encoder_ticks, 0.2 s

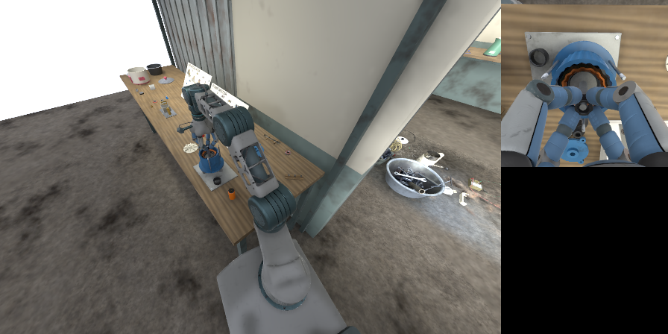R joints 10 -23 40 59 -2 81 44, 696 80 180, 0 1 -100, 87 -50 0, 17, tips 0 -17 157, 16 0 158, 0 19 157, -20 0 157. Torso joints 583. Base. Camera 13 132 734, 62 -27 -74, -39 -92 0
2165,1788,2503,2723,2026,2966,2552,17,0,-17,157,16,0,158,0,19,157,-20,0,157,583,0,0,2048

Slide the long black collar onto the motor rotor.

2174,1775,2510,2760,2031,2921,2550,3,0,-9,154,3,0,151,-2,6,151,-8,0,151,583,0,0,2048
